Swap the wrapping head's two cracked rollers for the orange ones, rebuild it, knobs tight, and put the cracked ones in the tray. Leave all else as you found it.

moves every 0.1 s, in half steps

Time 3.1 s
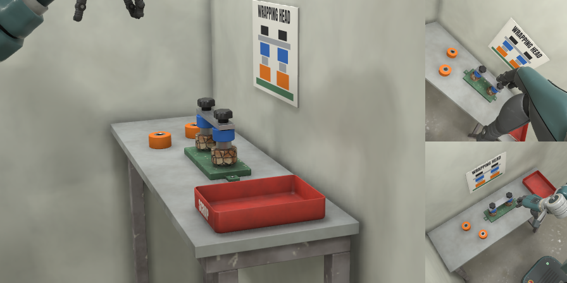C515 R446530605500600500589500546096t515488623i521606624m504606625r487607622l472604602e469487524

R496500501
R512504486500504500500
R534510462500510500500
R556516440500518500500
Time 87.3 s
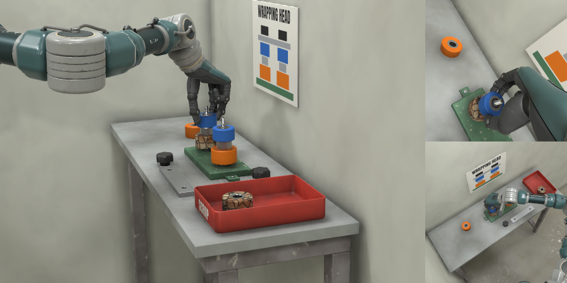C515 R494589635500600500567500574039t515518624i524572625m506572625r490540564l479539557e442544542

R493420504t501514498r500500497l501500498
R489408510t501515498m500491498r500500497l500500498
R478430522t501517497i499492498m500491497r500500497l500500498
R465470535t501519497i499491498m499490497r500500497l500500498
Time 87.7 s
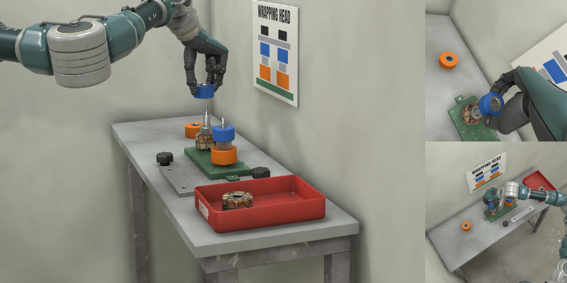C515 R492573637501600500567500574039t515517624i524571626m507571626r490540560l479539555e443541544

R457520543t501519496l500501498
R455556544r500501498l500501498e507514515
R457580542m500490497l500501498e507516515
R462588538
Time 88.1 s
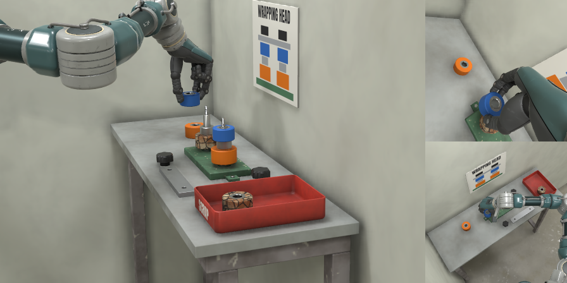C515 R483583646500600500567500574038t515518624i524571626m506571626r491541558l479541552e445543548

R466592532r499501499l500501499
R468592530
R475584521
R483570514t501517497i499492498m500491497r500501499
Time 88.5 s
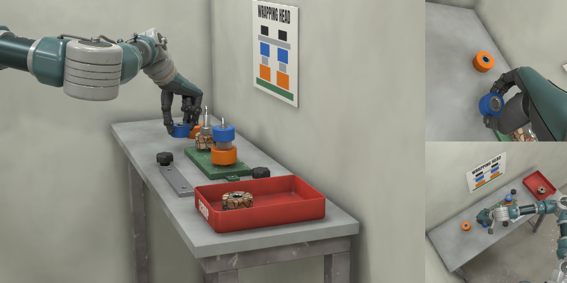C515 R477602653500600500567500574038t515518624i524571626m506571626r490541557l478541551e446550552

R491546505t500508499i499497499m500496499
R494522502t500499500i500501500m500501500r500499500
Rt500499500i500501500r500499501
R498500501t500499500i500502500m500502500
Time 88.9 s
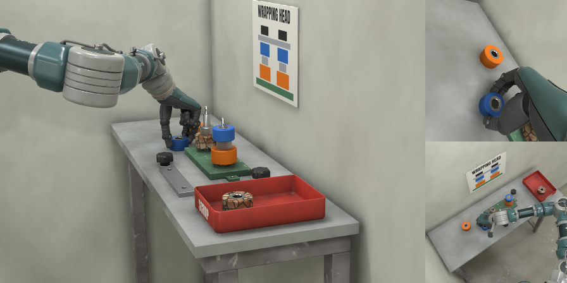C515 R477608653500600500567500574042t515515624i524572626m506573626r490541557l478542551e446553553

Rt500498500i500502500m500502500
Rt500496500i500504500m500504500
Rt500492500i500510500m500510500r500500502l501498502
Rt500495500r500499506l501497503
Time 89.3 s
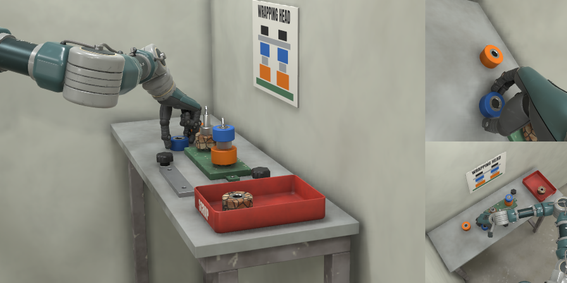C515 R477609653500600500567500574055t515510625i524579626m506580626r490541558l479540552e446553553

R497482499t500498500l500498505
R497454499t500501500r500500503
R508430491t500507500i500495500m500495500r500500504l500500505
R522420476t500506500
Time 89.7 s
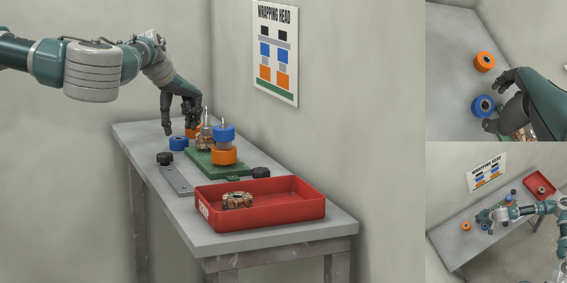C515 R478598652500600500567500574053t515512625i524581626m506581626r490540564l478539558e446550552

R541426457t500505500i500495500m500494500
R554444440t500501500i500499500m500499500e483468459
R559472435t500506499i499497499m500497499l500500499
R555498438t500501500i500499500m500499500l501500500
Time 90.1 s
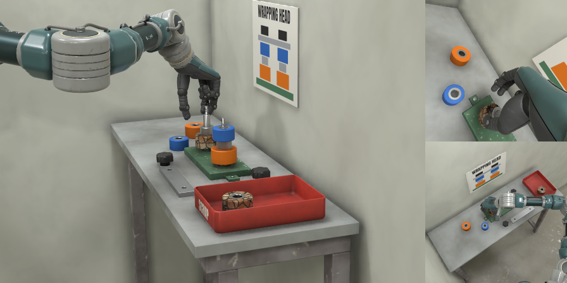C515 R490589639500600500567500574044t515517624i523576625m506577625r490540566l478539559e443544545

R540522455t500504500i500495500m500495500
R518538479t500504500m500495500
R503538495i500495500m500495500
R496520501t500504500i500495500m500495500
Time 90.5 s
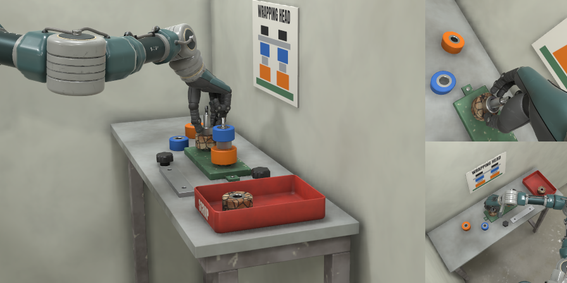C515 R494596635500600500567500574035t515521624i524572625m506571625r490540566l479539559e441545542

Rt500503500i500495500m500495500
Rt500503500i500495500m500495500
Rt500504500i500495500m500495500
Rt500504500i500495500m500495500
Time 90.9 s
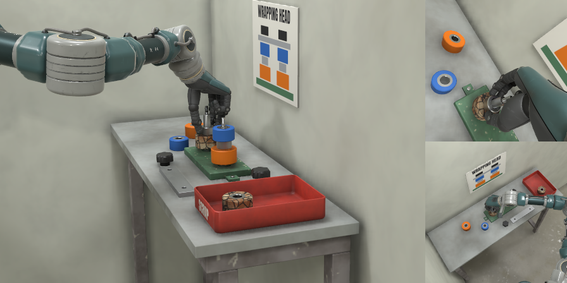C515 R494596635500600500567500574027t515524624i524566626m506566626r490540566l479539559e441545542

R498498501t500499500i500497500m500500499
Rt500507498i499497499m500497498
Rt501514497i499495498m500494497r500500497l500500498
R498482501t501517496i499494498m500493498
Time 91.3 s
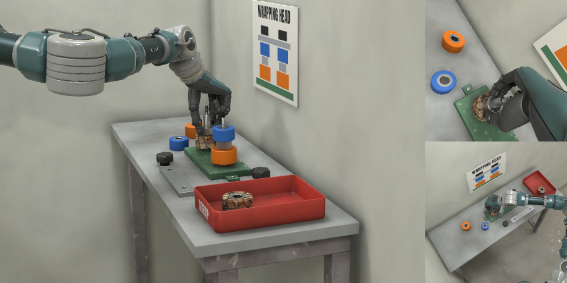C515 R494596635500600500567500574025t515525624i524565625m506566625r490540564l479539558e441545542

R498452501t501512497i499495498m500494498r500500497l501500497
R497422503t501513497i499494498m500493498r500500497l501501497
R497402505t501514497r500500497
R498410520t501516496i499493498m499492497r500500497l500500498
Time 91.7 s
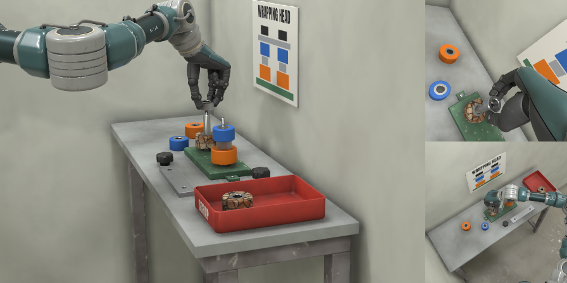C515 R494579636501600500567499574025t515525624i524565625m507565625r490540561l479540555e442543543

R500436540t502517496m499491497r500500497l500500498
R500484559i499492498l500500498e526498546
R502534571r500501498l500501498
R500570571
